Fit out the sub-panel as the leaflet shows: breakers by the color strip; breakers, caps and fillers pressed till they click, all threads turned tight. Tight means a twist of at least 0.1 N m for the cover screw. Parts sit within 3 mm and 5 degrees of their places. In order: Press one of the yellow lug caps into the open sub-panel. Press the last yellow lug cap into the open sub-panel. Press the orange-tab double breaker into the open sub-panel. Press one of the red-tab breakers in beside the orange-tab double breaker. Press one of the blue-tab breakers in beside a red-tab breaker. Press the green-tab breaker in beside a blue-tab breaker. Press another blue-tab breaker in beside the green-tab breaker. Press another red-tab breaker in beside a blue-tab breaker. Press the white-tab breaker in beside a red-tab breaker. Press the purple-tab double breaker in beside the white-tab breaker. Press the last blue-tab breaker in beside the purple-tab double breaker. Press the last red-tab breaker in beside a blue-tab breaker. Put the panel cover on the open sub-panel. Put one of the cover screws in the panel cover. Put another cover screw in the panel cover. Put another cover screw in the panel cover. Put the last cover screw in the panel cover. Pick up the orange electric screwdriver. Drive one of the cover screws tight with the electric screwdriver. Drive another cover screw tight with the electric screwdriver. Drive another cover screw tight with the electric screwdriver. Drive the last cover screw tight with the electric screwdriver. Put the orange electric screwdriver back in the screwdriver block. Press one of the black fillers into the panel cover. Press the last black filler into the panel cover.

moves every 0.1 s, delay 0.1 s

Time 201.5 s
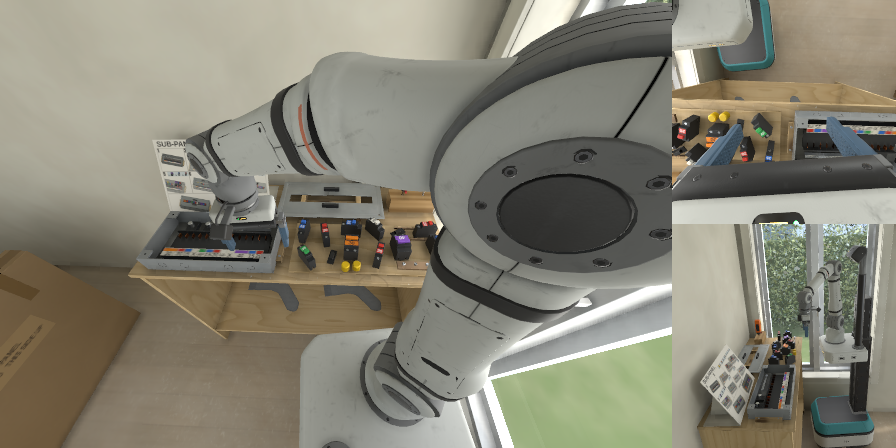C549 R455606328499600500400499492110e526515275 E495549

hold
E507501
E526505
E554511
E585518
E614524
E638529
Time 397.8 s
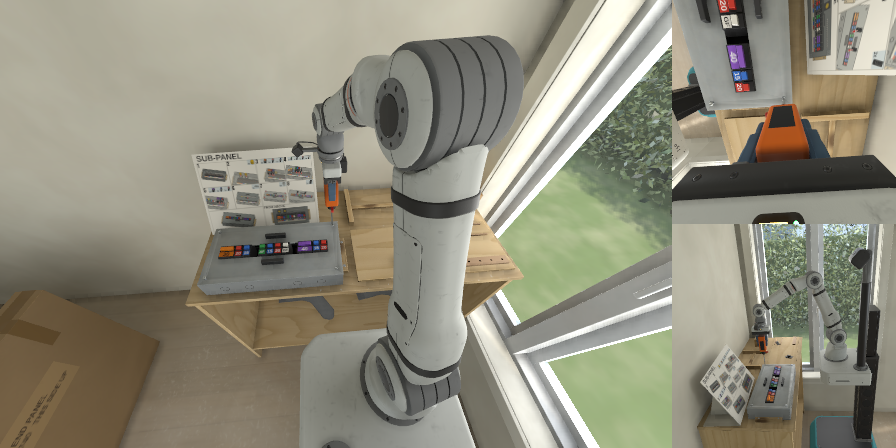C549 R496618387500600501489499599042e522522305 E495549

hold
R500510500
hold
hold
hold
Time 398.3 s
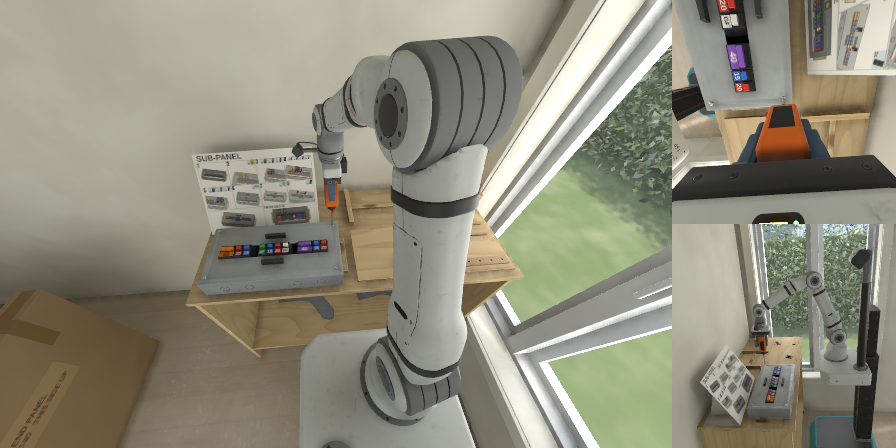C549 R496619387500600501489499599042e522522306 E495549

hold
hold
R500510500
hold
hold
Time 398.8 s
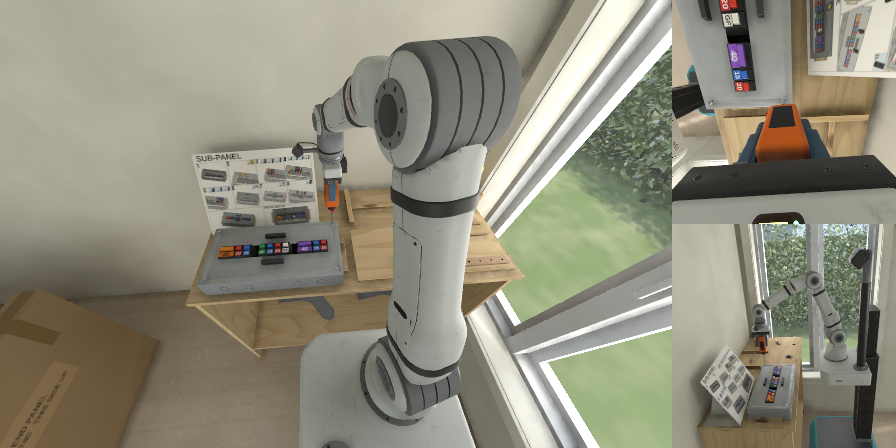C549 R496619387500600500487500599042e522522306 E495549

hold
R500502500
R499494500
R499488500
R495483500
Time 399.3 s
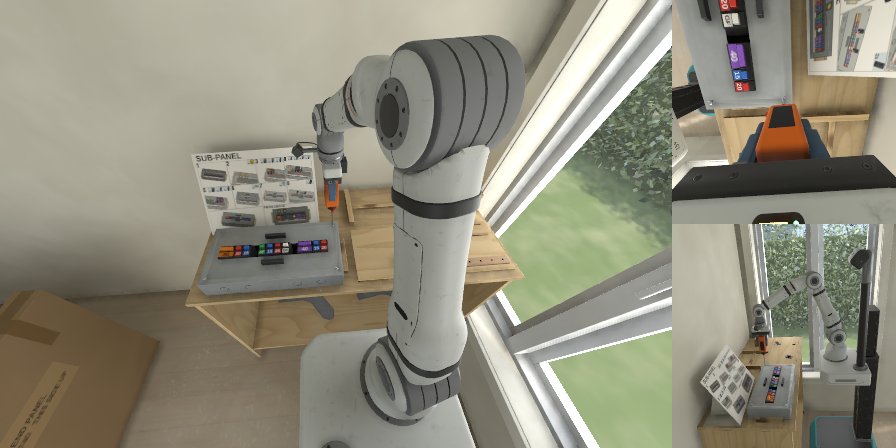C549 R496619386500600500488500599042e523522304 E495549

R483477498
R467473497
R452483494
R443498496
R439501496
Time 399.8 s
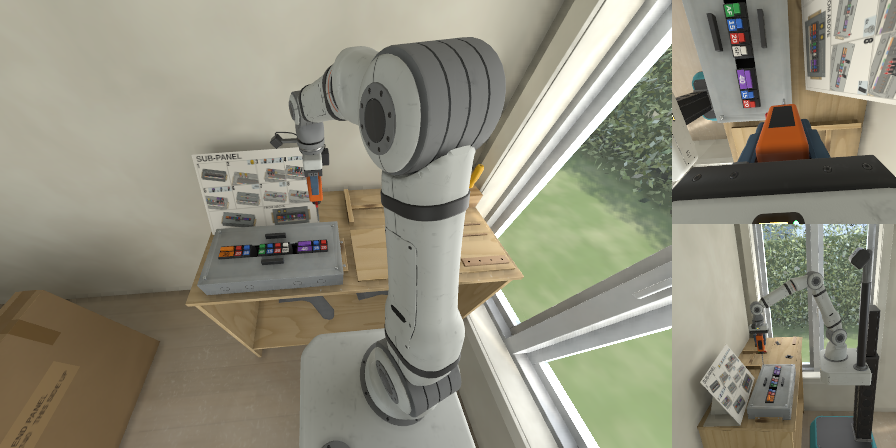C549 R481612385500600500490500599042e519522304 E495549

R438500494
R438499493
R438500495
R438500495
R438500494500500500500
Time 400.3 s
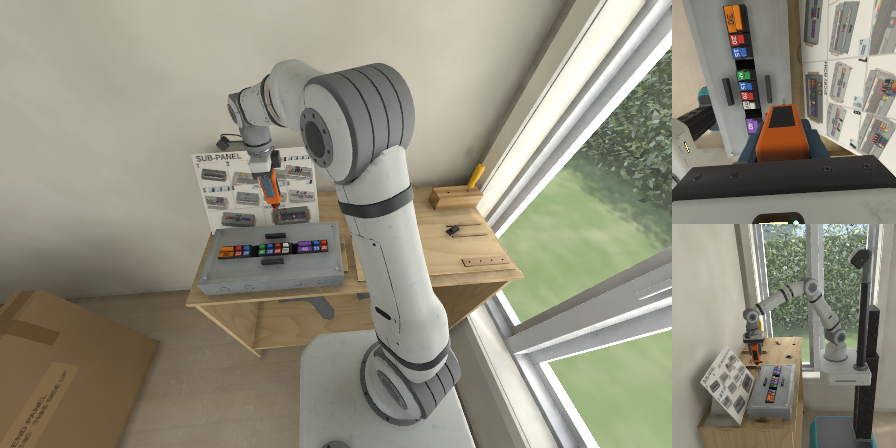C549 R448612383500600500490500599042e504528310 E495549

R438499494
R437500495
R438500495
R440500495
R447499495
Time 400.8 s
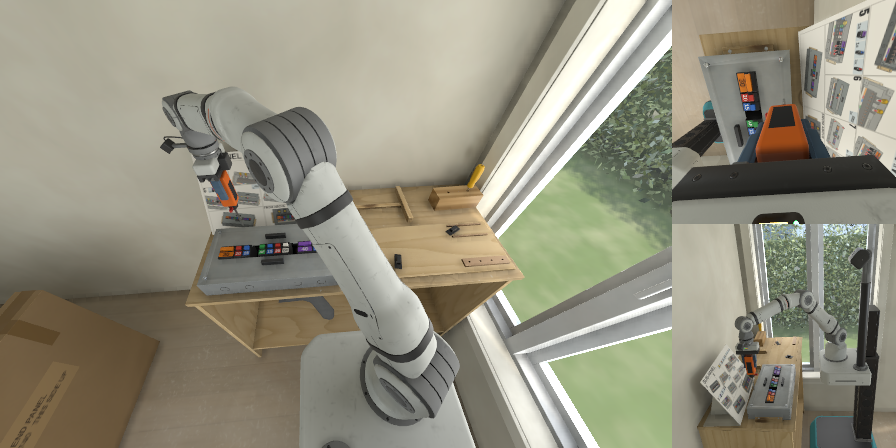C549 R415612380501600500490500599042e485541316 E495549

R457499496
R470499498
R482499499
R492499499
hold
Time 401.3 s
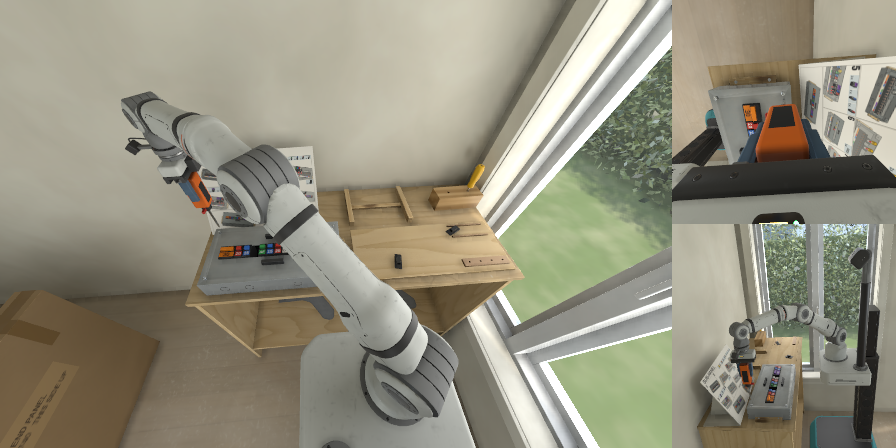C549 R397612378500600500490500599042e471556320 E495549

hold
hold
R498502499
R496506499
R496510499
R498511499
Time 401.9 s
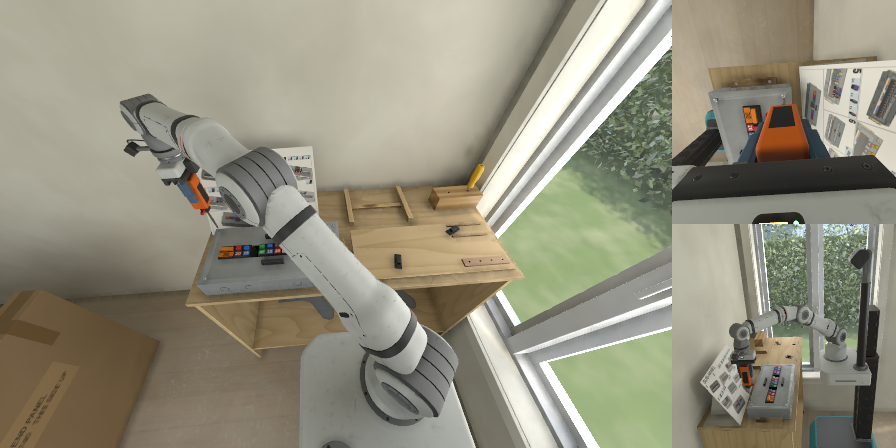C549 R396614378500600500489500599042e469558320 E495549

R500508499
R501505500
R501505500
R500507500
R500509500
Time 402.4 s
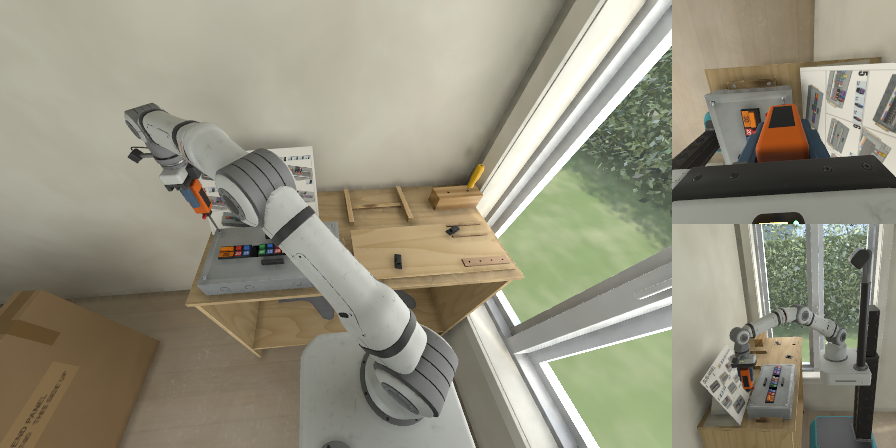C549 R396618378500600500490500599042e469558320 E495549

R499511500
hold
R499512501
hold
hold
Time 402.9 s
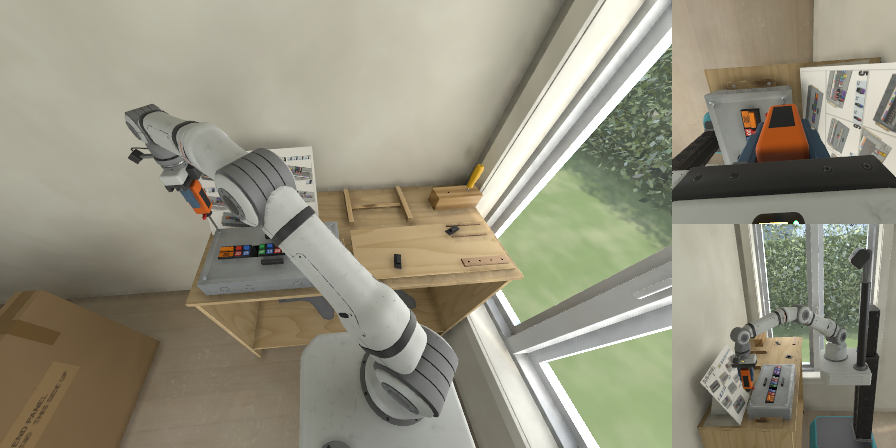C549 R396618378500600500489500599042e469557321 E495549

hold
R499512500
hold
hold
R499512501
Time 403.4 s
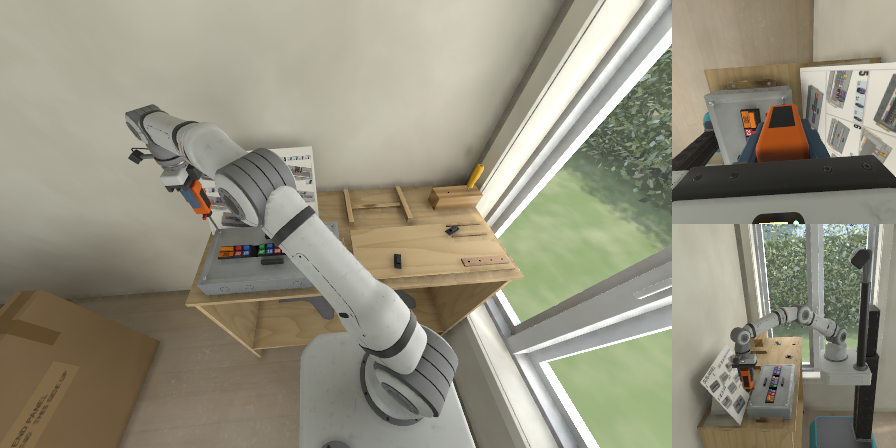C549 R396618378500600501489499599042e469557321 E495549

hold
hold
hold
hold
R499512501
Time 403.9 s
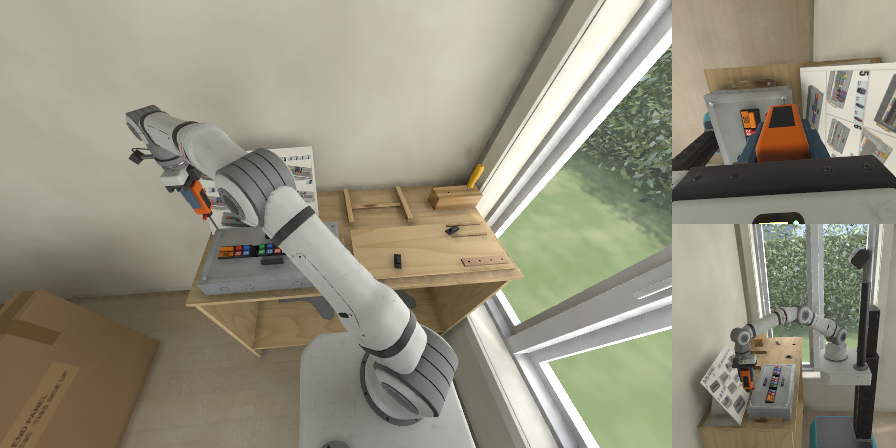C549 R396618378500600500489500599042e469557321 E495549

hold
hold
hold
hold
R499511500
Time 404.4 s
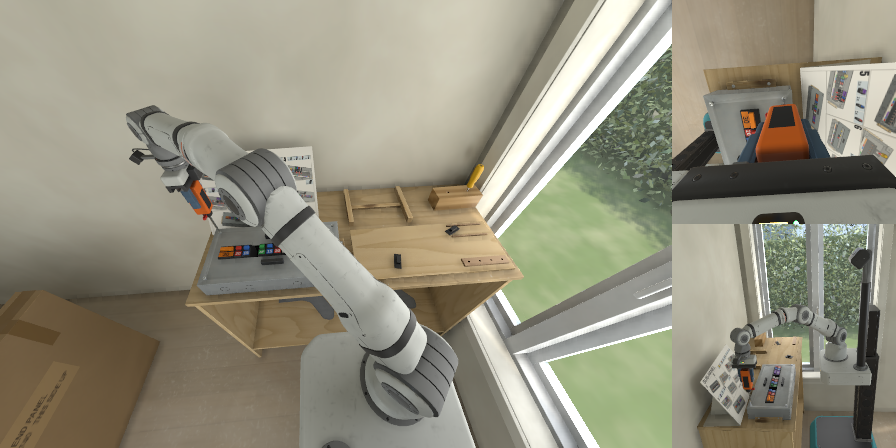C549 R396619378500600500489500599042e469558321 E495549

hold
R499511500
hold
R499511501
hold
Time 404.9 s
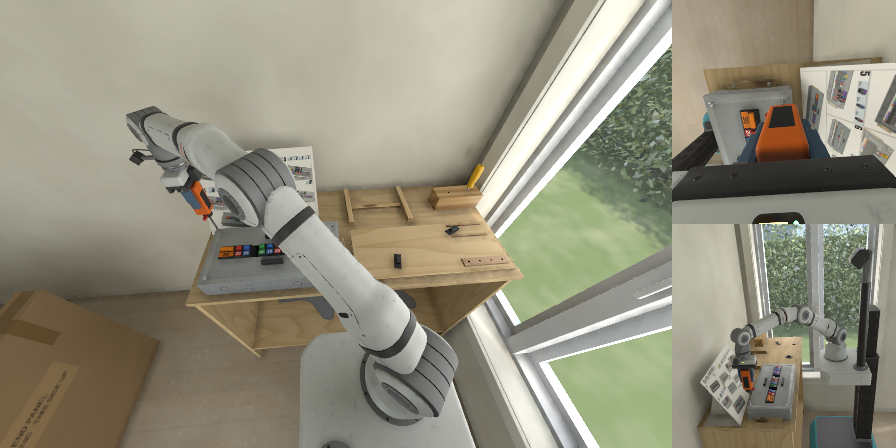C549 R396619378500600500489499599042e469557321 E495549

R500510501
hold
hold
hold
hold
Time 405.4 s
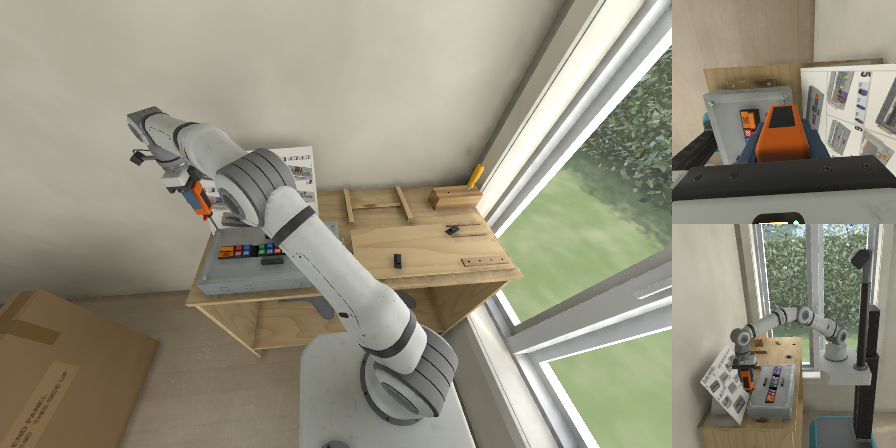C549 R396619378500600500488500599042e469557321 E495549

hold
R499510500
hold
hold
hold
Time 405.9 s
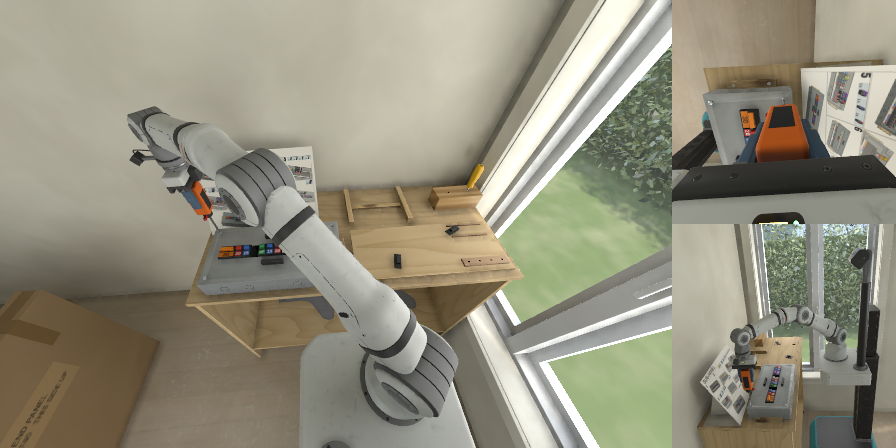C549 R396619378500600500488500599042e469557321 E495549

R499502500
R499495500
R500489499
R501483496
R502478483
R504473467
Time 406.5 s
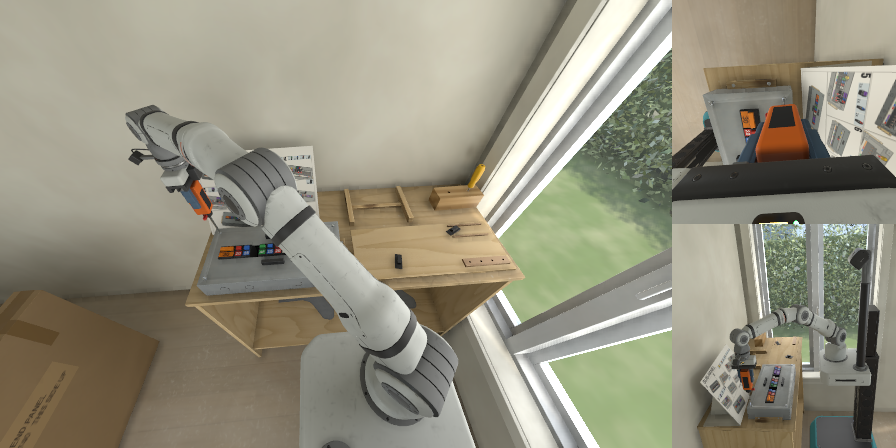C549 R396619377500600500488500599042e470557319 E495549

R507472446
R508487438
R506502442
R507501442
R508498446
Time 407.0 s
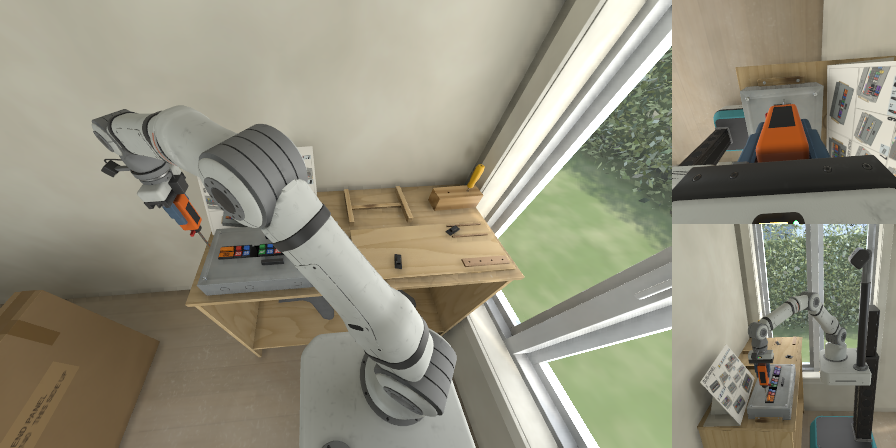C549 R398613354500600500490500599042e477540304 E495549

R506499456
R503500472
R502499483
R502499491
hold
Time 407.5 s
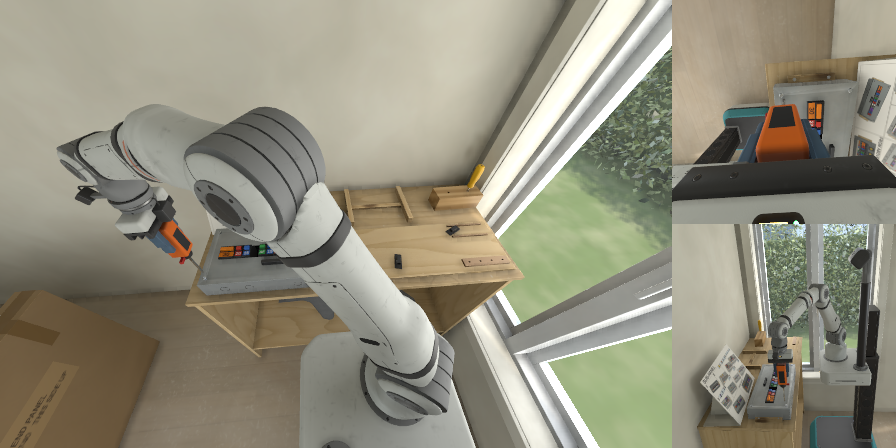C549 R400612334500600500490500599042e482533294 E495549

R500499500
hold
hold
hold
R498503499
R496507499
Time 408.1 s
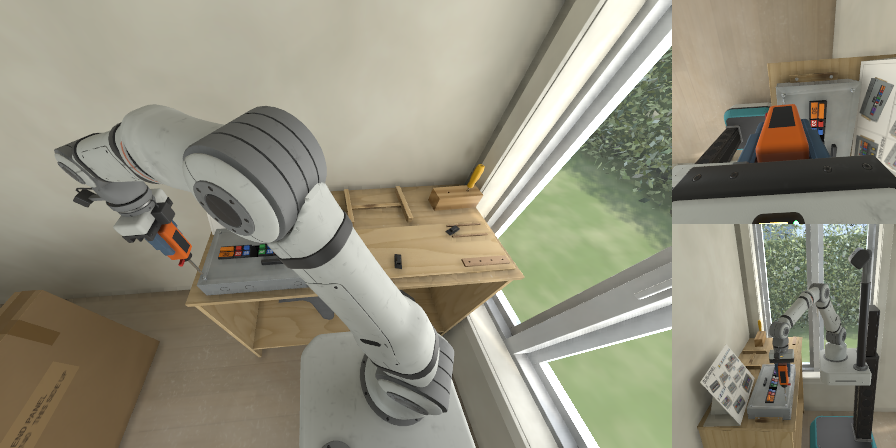C549 R400612333500600500490500599042e483532294 E495549

R497509499
R499510500
R500508500
R500505499
R500505499
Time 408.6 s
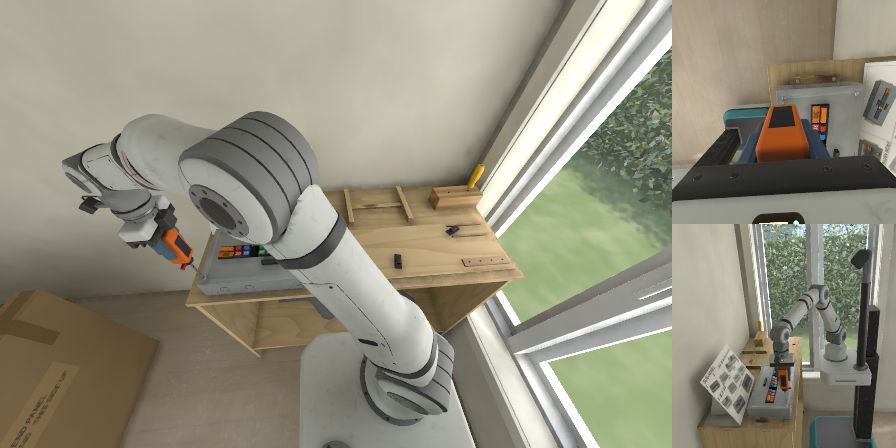C549 R399617333500600500490500599042e481534295 E495549

R500508499
R500510500
R500512500
hold
R500513500
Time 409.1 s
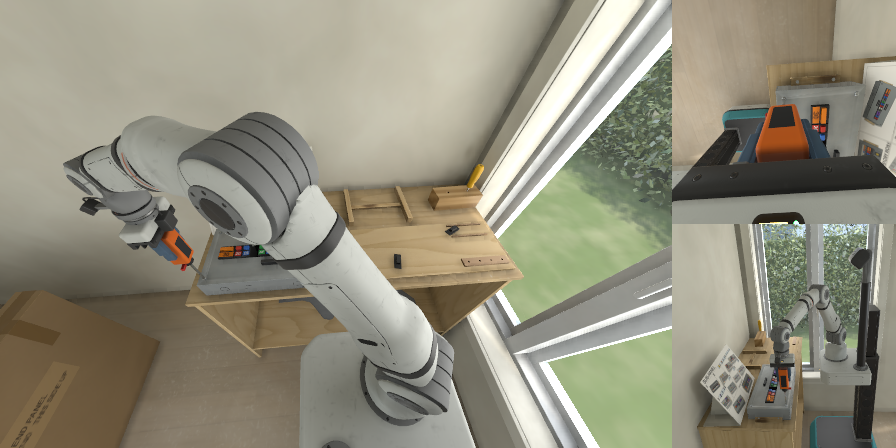C549 R399618333500600500490500599042e480534295 E495549

hold
hold
hold
hold
R500512500
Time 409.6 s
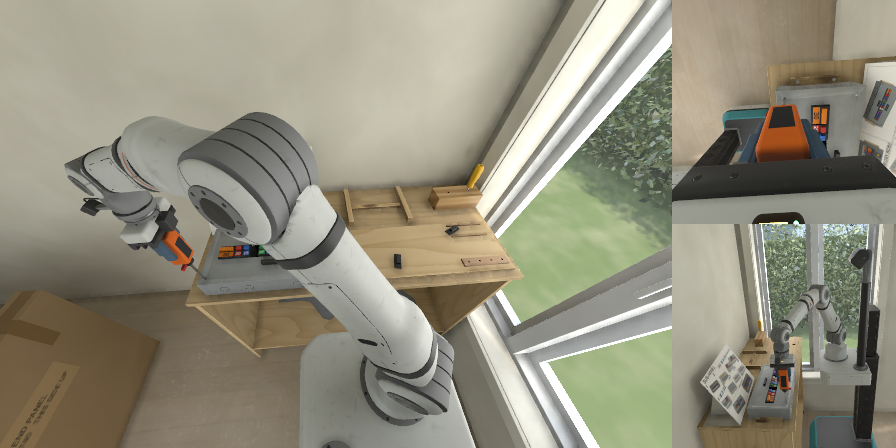C549 R399618333499600500490500599042e480534295 E495549

hold
hold
hold
hold
R500512500
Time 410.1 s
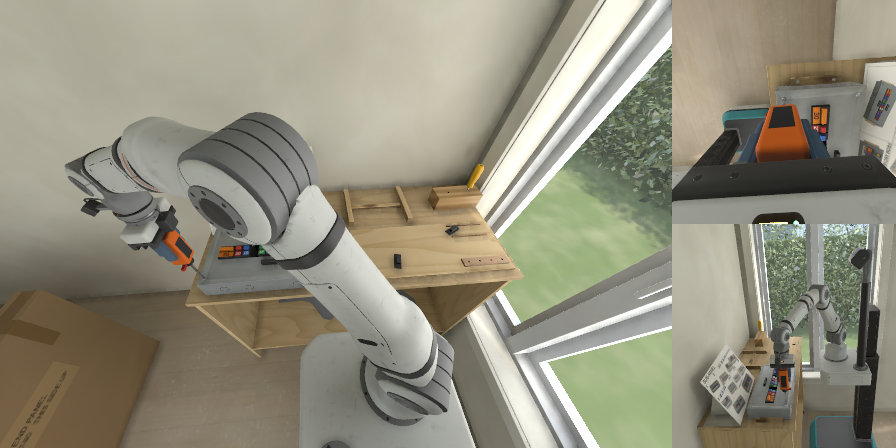C549 R399618333499600500490500599042e480534295 E495549

hold
hold
hold
hold
R500511500
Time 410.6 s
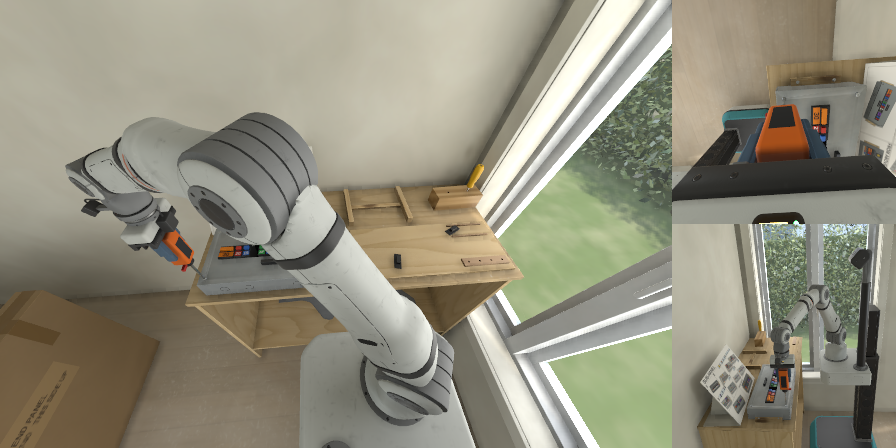C549 R399619333499600500490500599042e480534295 E495549

hold
R500511500
R500511500
R500511500
hold
